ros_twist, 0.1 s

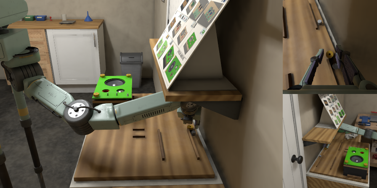R 906 -84 59, 23 57 -79, 94 -34 3, 36. Base. Camera 680 -913 590, 2 90 -44, 100 -2 0

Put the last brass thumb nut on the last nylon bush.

twist: {linear: {x: 0.002, y: 0.006, z: -0.042}, angular: {x: -0.18, y: 0.08, z: 0.01}}
gripper: {position: 0.036}
cmd_vel: {linear: {x: 0.000, y: 0.000}, angular: {z: 0.00}}
